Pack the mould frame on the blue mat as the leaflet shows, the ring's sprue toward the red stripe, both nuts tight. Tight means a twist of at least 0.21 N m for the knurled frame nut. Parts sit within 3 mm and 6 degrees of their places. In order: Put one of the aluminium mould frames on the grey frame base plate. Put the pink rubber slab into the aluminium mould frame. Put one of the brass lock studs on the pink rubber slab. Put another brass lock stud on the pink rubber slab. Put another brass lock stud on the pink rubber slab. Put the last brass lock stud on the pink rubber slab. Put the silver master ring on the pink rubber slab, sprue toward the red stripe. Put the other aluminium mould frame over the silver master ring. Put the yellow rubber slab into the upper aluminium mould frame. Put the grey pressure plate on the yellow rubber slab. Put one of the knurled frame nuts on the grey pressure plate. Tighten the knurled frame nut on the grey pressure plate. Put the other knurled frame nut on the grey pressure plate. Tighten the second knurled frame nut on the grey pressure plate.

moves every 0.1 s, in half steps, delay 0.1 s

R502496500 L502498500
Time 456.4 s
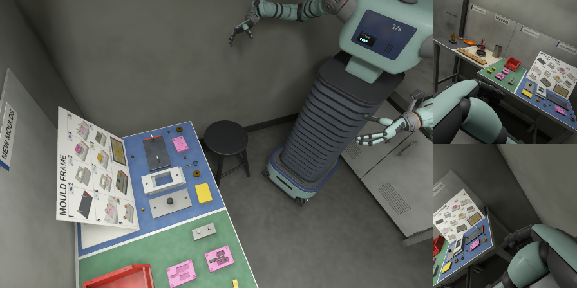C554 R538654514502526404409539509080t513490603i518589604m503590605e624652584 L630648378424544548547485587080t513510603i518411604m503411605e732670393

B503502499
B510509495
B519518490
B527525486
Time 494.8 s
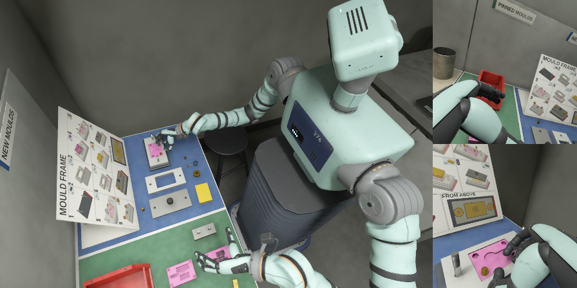C554 R453711399461579452420497560011t514521590i515554592m505536562e551697438 L507664289451544575579485560080t513510603i518411604m503411605e610670243

R517498609500480496500
R517498603500480496500
R514498593502482498500
R512496571502488498500
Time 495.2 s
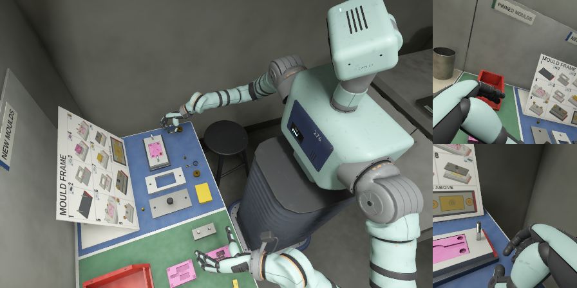C554 R456711421471580448412499548009t514524590i515554592m505536562e556686463 L507664290451544575579485560080t513510603i518411604m503411605e610670243

R509496547500492498500
R504498524
hold
hold
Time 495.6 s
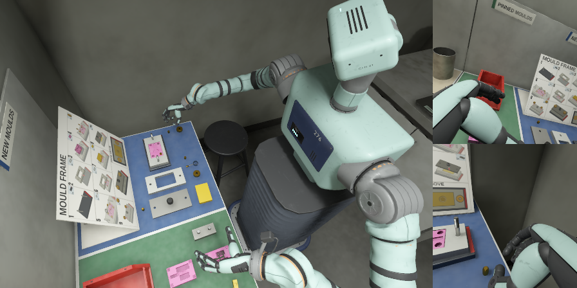C554 R458711430475581446410500543009t514524590i515554592m505536562e559678473 L507664290451544575579485560080t513510603i518411604m503411605e610670243

hold
hold
hold
R502498498
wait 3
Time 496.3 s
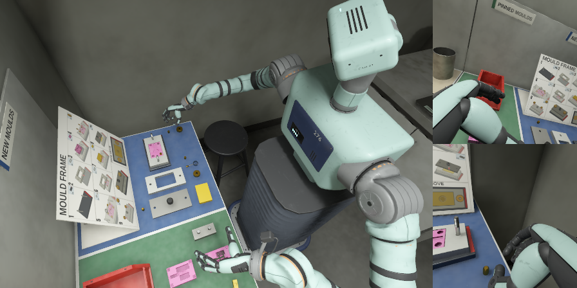C554 R458711430475581447410500543009t514524590i515554592m505536562e559678473 L507664290451544575579485560080t513510603i518411604m503411605e610670243

R499508492
R497520484
R495524482
R493524482
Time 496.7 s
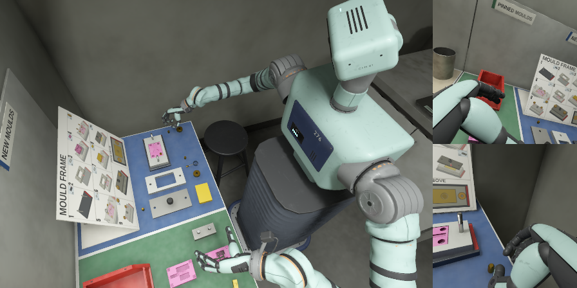C554 R457715428475581447410500543009t514524590i515554592m505536562e558680471 L507664290451544575579485560080t513510603i518411604m503411605e610670243

R495522484
R497518486t500501500i500497500
R499510492t500503500i500494500
R498504496t500503500
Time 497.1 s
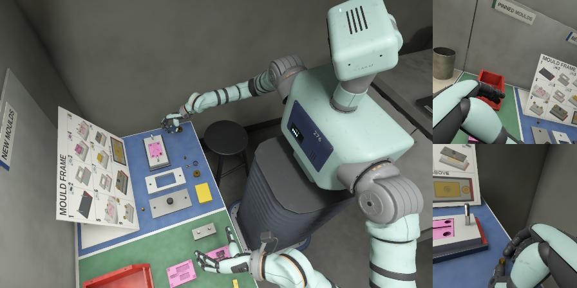C554 R456720424475581447410500543007t515525590i515553592m505536562e557683467 L507664290451544575579485560080t513510603i518411604m503411605e610670243

Rt500503500i501494500
R502498500t500503500i501494500
R502498500i501494499
Rt500499500i500499499
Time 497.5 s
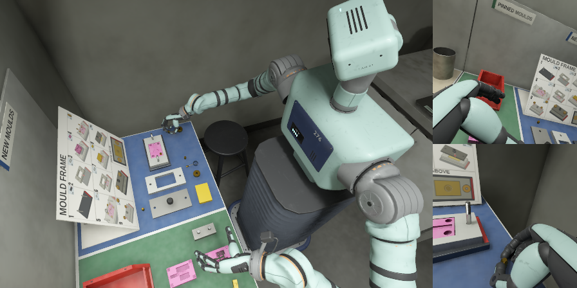C554 R455720424475581447410500543001t515527591i516547593m505536562e556684466 L507664290451544575579485560080t513510603i518411604m503411605e610670243

Rt500501498i500498497m500500498
Rm500500497
R502494500t501504499i501496499
R502478498m500500497
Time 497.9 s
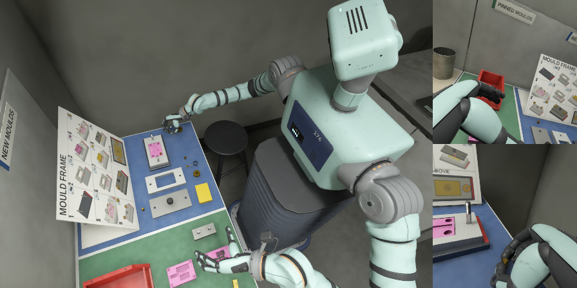C554 R455720424475581447410500543001t514527590i516546591m505536560e556684466 L507664290451544575579485560080t513510603i518411604m503411605e610670243

R499458492m500500497
R492442469t500503499
R485436447502500502500m500500498
R477444426e448512467
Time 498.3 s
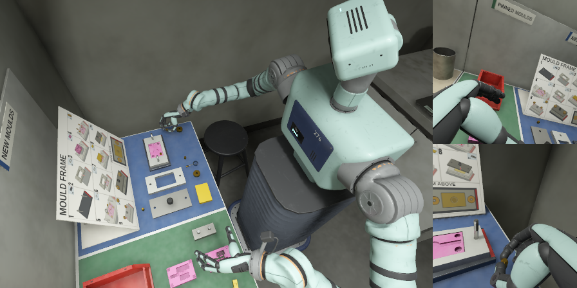C554 R454711419474581447410500543001t515528590i516545592m506537557e554683466 L507664290451544575579485560080t513510603i518411604m503411605e610670243

R472458412
R472480406500500502500
R472502404
R475518414
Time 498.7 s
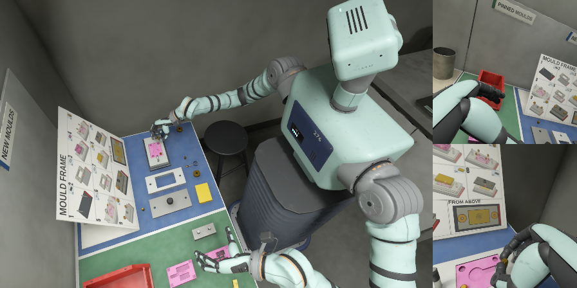C554 R447705400473581447410498543001t514528590i516545592m506537556e542687455 L507664290451544575579485560080t513510603i518411604m503411605e610670243

R480528433500500502500
R489532459
R497528482500500502500
R500516496
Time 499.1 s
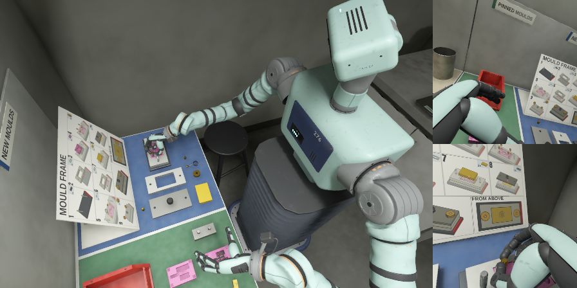C554 R443712387473581448410498543001t514528590i516545592m506537556e537691442 L507664289451544575579485560080t513510603i518411604m503411605e610670243

hold
R502498502
hold
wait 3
R502496504
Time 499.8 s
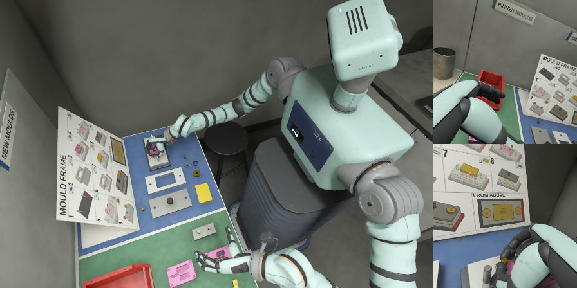C554 R443713386473581448410497543001t514528590i516545592m506537556e537692441 L507664289451544575579485560080t513510603i518411604m503411605e610670243

hold
hold
hold
R500502500
R500504500
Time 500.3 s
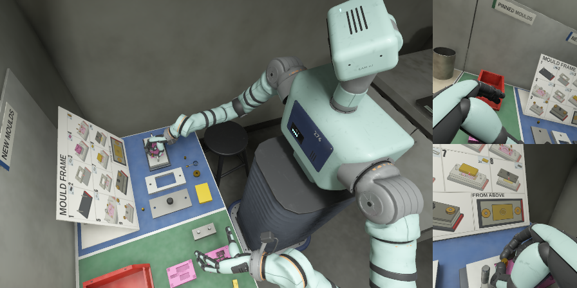C554 R443713387472581448410497543001t514528590i516545592m506537556e537692442 L507664289451544575579485560080t513510603i518411604m503411605e610670243

R502504500502500500500
R502504500
Rt501503498m500501499
hold
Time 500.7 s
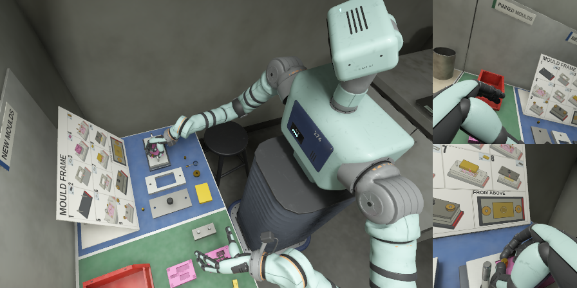C554 R443715387472581448410497543000t515528590i516545592m506537556e537692441 L507664289451544575579485560080t513510603i518411604m503411605e610670243

hold
Rt501501500i500498499
Rt500500501i500499500m500499501
Rt500499500i500501500
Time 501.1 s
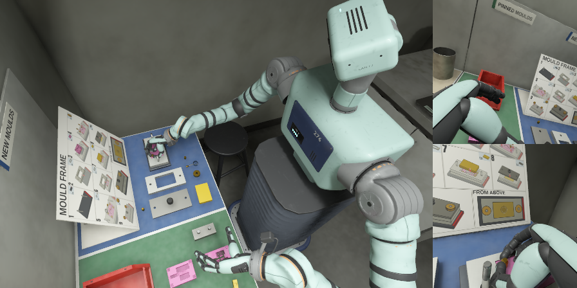C554 R443715387473581448410497543001t515528590i516545592m505538556e537692441 L507664289451544575579485560080t513510603i518411604m503411605e610670243

Rt500498500i500502500
Rt500497500i500503500
Rt500496500i500503499
Rt499493501i499508499m500500502
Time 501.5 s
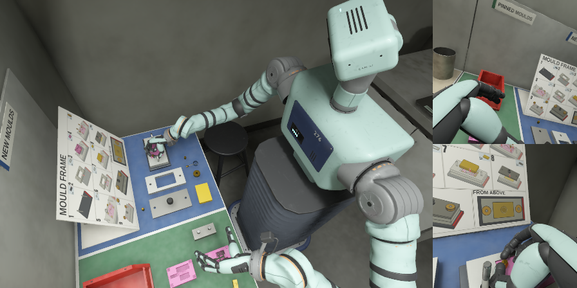C554 R443715387473581448410497543004t515526590i516548592m506536556e537692441 L507664289451544575579485560080t513510603i518411604m503411605e610670243

Rm500500504
Rt499495501m500500504
Rt498496501m500500504
R506490502
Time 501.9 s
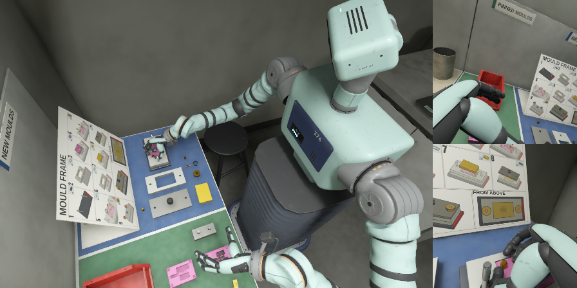C554 R443715387473581448410497543013t515520590i515555592m506536560e537692441 L507664289451544575579485560080t513510603i518411604m503411605e610670243

R512476503
R532472508t500502500e517500517
R563484514t501505499e544506529
R589496520500500498500t501506499
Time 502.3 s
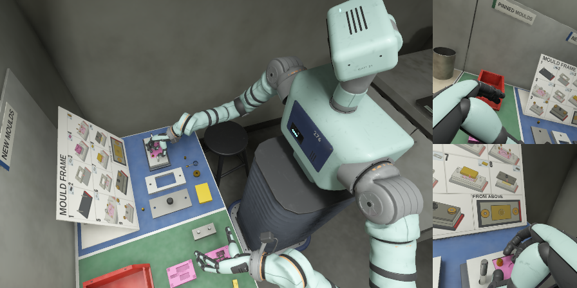C554 R448711388472581449410497543014t513519591i515555592m506536562e539692443 L507664289451544575579485560080t513510603i518411604m503411605e610670243

R599498522500498496500t501504500
R599498520
R593500520498500496500
R577500517e567494524
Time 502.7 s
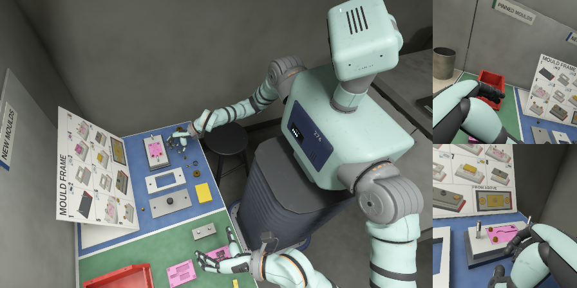C554 R469711392474582448410498543009t514524591i515555592m506536562e557694450 L507664290451544575579485560080t513510603i518411604m503411605e610670243

R555498512e547490521
R534498508
hold
R504498500
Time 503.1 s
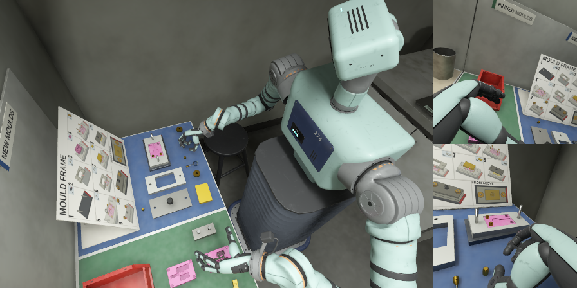C554 R480711395475582448410500543009t514524591i515555592m506536562e568693453 L507664289451544575579485560080t513510603i518411604m503411605e610670244

hold
hold
hold
R498510494
R495522486
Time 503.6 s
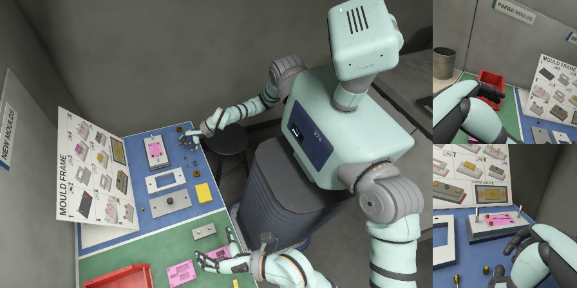C554 R480711395475582448410500543009t514524591i515555592m506536562e569693454 L507664289451544575579485560080t513510603i518411604m503411605e610670243

R493526484
R493526484
R495522486
R497516488t500501500i500497500
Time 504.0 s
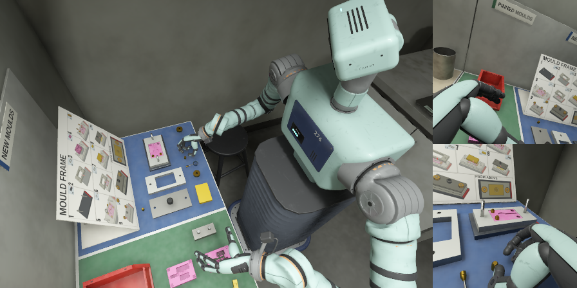C554 R478717391475582448410500543009t514524591i515555592m506536562e568694450 L507664289451544575579485560080t513510603i518411604m503411605e610670244

R497510492t500503500i500495500
R498506496
Rt500503500i500495500
Rt500503500i500495500
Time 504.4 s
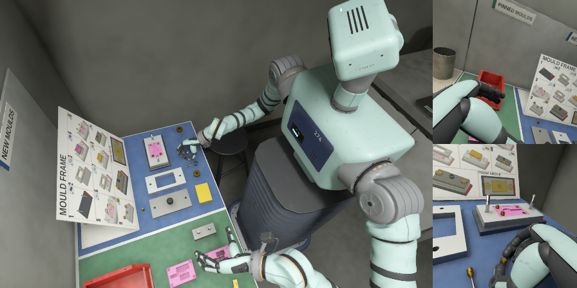C554 R477720389475582448410500543005t515526591i515551592m506536562e567695448 L507664289451544575579485560080t513510603i518411604m503411605e610670243

Ri501495500
Rt500502500i501495500
Rt500500499i500499499
Rt500502498i500498498m500500498
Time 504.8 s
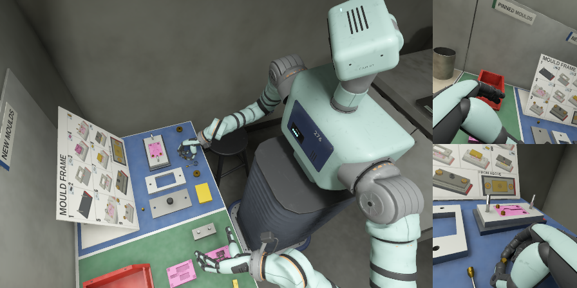C554 R477720389475582448410500543001t515528591i516547592m506536562e567695448 L507664289451544575579485560080t513510603i518411604m503411605e610670243

R500494502m500500497
R496480504500504500500t501504498i501496498
R488464507500510500500i501496499m500500497e487506485
R463466520502530500500m500500497e479516457
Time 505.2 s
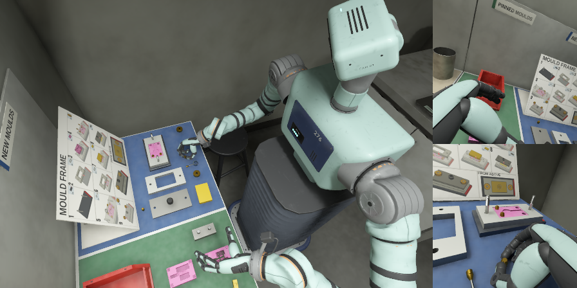C554 R477719389475582448410500544001t515528590i516547591m506536560e567695447 L507664289451544575579485560080t513510603i518411604m503411605e610670243

R436476532502550502500i500497499e471526422
R417480541502562502500m500500498e452522409
R411480544502570502500e420508427
R417480541504566502500e409494448
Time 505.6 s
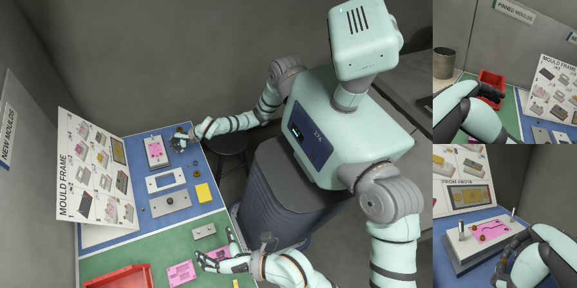C554 R463713396459582460429499570001t515528590i516546592m506536557e559699434 L507664289451544575579485560080t513510603i518411604m503411605e610670243

R430482536504556502500e416486459
R454498523502538502500e446488472
R477512513502520502500
R492510507502508502500
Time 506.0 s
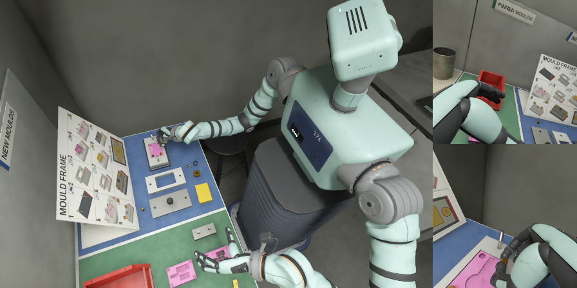C554 R448711403446582480462498593001t515528590i516546592m506536556e543698425 L507664289451544575579485560080t513510603i518411604m503411605e610670243

hold
hold
hold
R500502500
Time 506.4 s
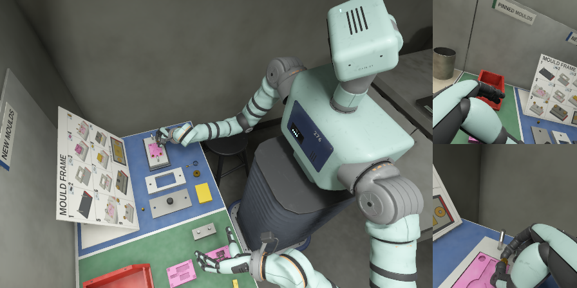C554 R446713404445582483466496594001t515528590i516546592m506536556e542697424 L507664289451544575579485560080t513510603i518411604m503411605e610670243

R500504500
R502504500
R502504500
hold
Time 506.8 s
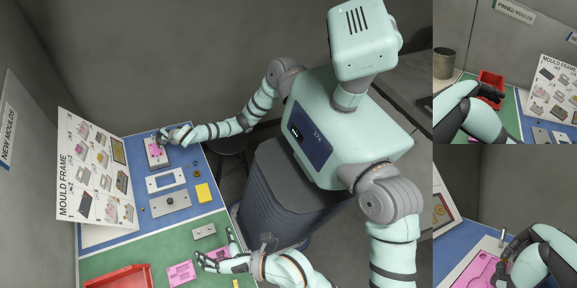C554 R446714404445582483466496594001t515528590i516546592m506536556e542697424 L507664289451544575579485560080t513510603i518411604m503411605e610670243

hold
hold
hold
hold
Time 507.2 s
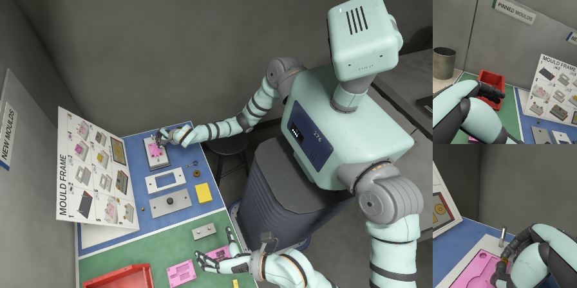C554 R446714404445582483466496594000t515528590i516546592m506536556e542697424 L507664289451544575579485560080t513510603i518411604m503411605e610670243

hold
Rt500502500i501496498
hold
hold
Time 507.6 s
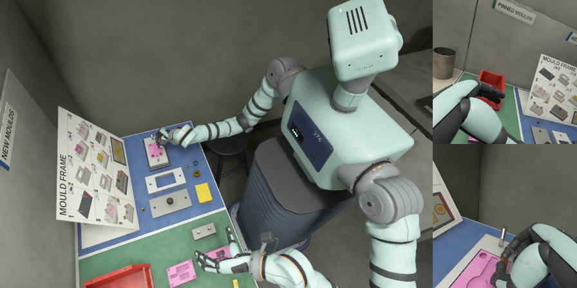C554 R446714404445582483466496594000t515528590i516546592m506536556e542697424 L507664289451544575579485560080t513510603i518411604m503411605e610670243

hold
Rt500502500i500498499
Rt500500499i499500500
Rt500499500i500501500
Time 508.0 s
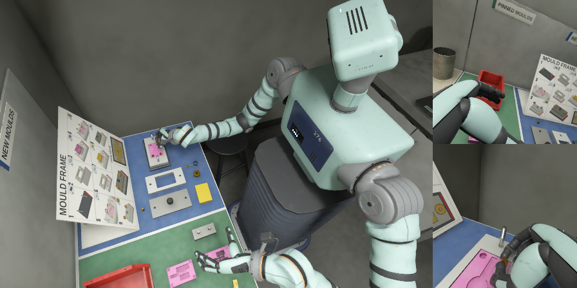C554 R446714404445582483466496594001t515528591i516546592m506536556e542697424 L507664289451544575579485560080t513510603i518411604m503411605e610670243

Rt500498500i500502500
Rt500497500i500502500
Rt500497500i500503500
Rt499496500i499507500m500500502
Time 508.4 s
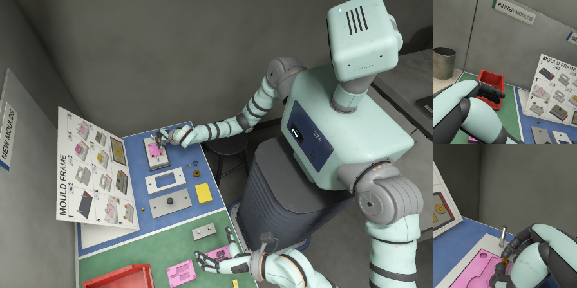C554 R446714404445582483466496594004t515526590i516548592m506536556e542697424 L507664289451544575579485560080t513510603i518411604m503411605e610670243

Rt500499500m500500504
Rm500500505
Rt500501500
R502486498m500500503
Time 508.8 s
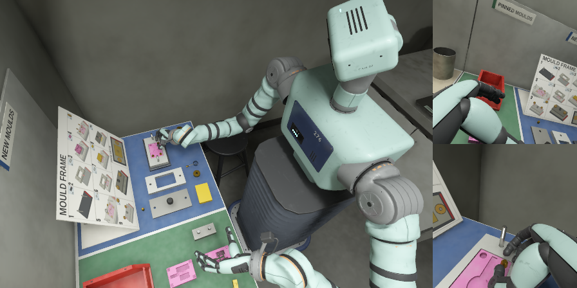C554 R446714404445582483466496594009t515524590i515555592m506536560e542697424 L507664289451544575579485560080t513510603i518411604m503411605e610670243

R503466488e489496489
R502452462498496500500e475492486
R503448428498492500500e470492464
R502450404498490502500e472492442
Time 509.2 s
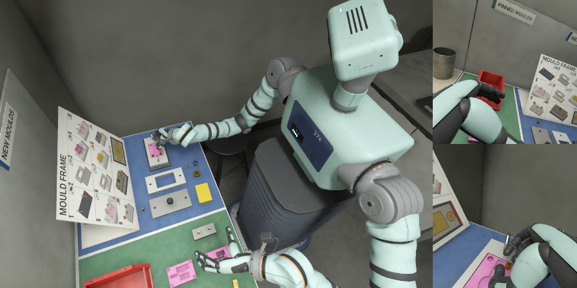C554 R446707398445582481464497593008t515524590i515555592m506536562e540697423 L507664290451544575579485560080t513510603i518411604m503411605e610670243

R503458390498488502500e476488432
R503472384498486502500e478484432
R504486382496486502500e480482437
R504500382496486502500e482482443
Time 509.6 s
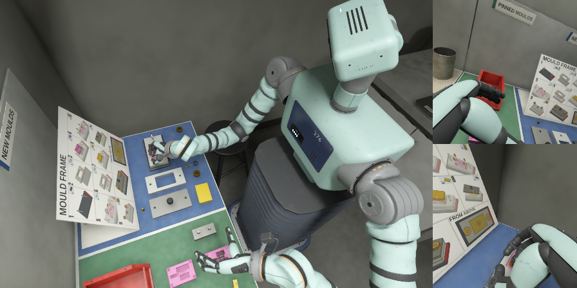C554 R447700372446581475455498589009t515524590i515555592m506536562e535694409 L507664289451544575579485560080t513510603i518411604m503411605e610670243

R503516384496486502500e483480447
R505530390496488504500e483480453
R504540398496488502500e476476464
R503540416496490502500e472474474
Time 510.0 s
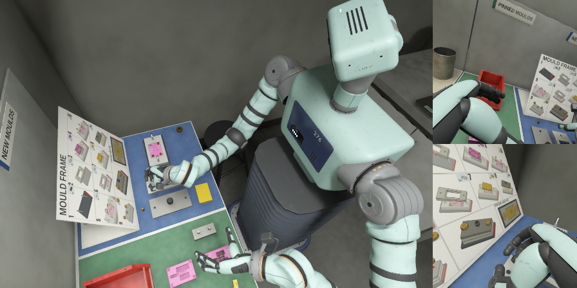C554 R448705346447579469447499585009t515524590i515555592m506536562e531690396 L507664289451544575579485560080t513510603i518411604m503411605e610670243

R502532442496492502500e477480481
R502520468498494500500
hold
R502500502
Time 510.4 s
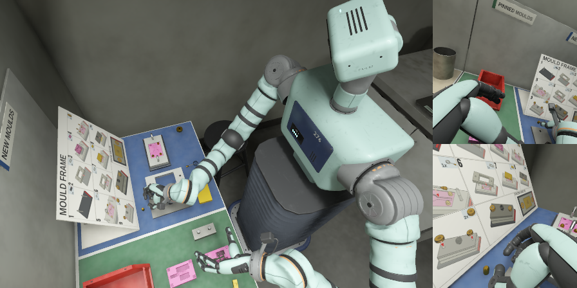C554 R448711334449578465443499582009t515524590i515555592m506536562e526686391 L507664289451544575579485560080t513510603i518411604m503411605e610670243

hold
hold
hold
R492508497
R484520493
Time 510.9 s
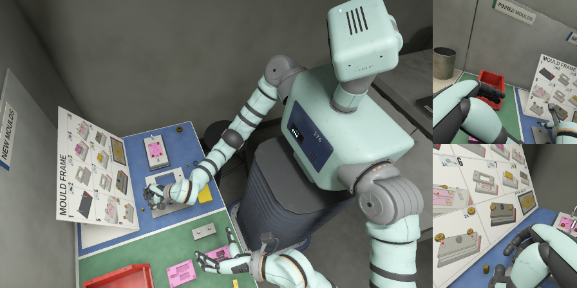C554 R448711335449578465443500582009t515524590i515555592m506536562e526686391 L507664289451544575579485560080t513510603i518411604m503411605e610670243

R485524491
R485524491
R487520491
R488516493t500502500i500497500e480482493
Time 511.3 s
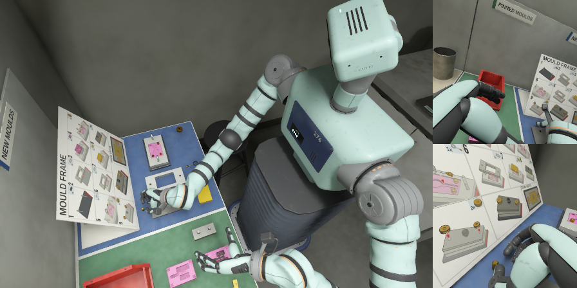C554 R444717332449578465443499582009t515524590i515555592m506536562e524683389 L507664289451544575579485560080t513510603i518411604m503411605e610670243

R492510495t500505500i501495500e482484497
R496504500i501495500
Ri501495500
Ri500495500
